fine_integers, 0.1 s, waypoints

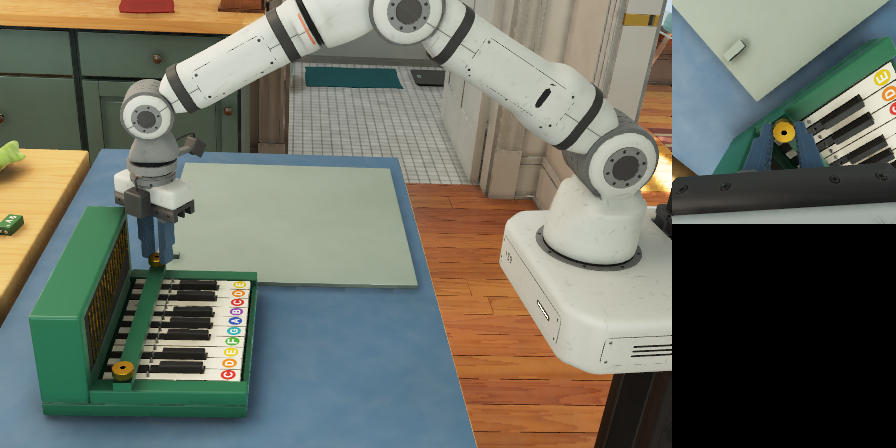R 738 -14 960, 0 1 -100, -79 62 0, 24. Camera 647 1046 1571, -15 -87 -47, -99 14 5
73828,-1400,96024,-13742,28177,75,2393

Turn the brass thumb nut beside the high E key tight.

73838,-1298,96078,-3865,31193,169,0
